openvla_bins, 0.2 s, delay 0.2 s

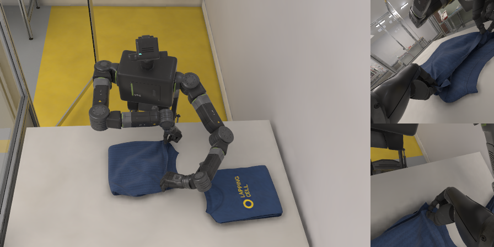R -92 95 2050, -35 75 56, 72 -17 67, 0, tips 17 39 124, 18 55 125, 7 46 63, -10 43 55, -22 42 50. L -89 289 1886, -40 51 76, 86 50 11, 0, tips 13 -43 124, 22 -51 126, 2 -49 126, -13 -47 121, -27 -49 109. Base. Camera 2465, 8 -65 -76

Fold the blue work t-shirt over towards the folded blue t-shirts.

128 128 128 128 128 128 0 128 128 128 128 128 128 128 128 128 128 128 128 128 128 128 132 127 129 128 129 130 0 128 128 128 128 128 128 128 128 128 128 128 128 128 128 128 128 128 128
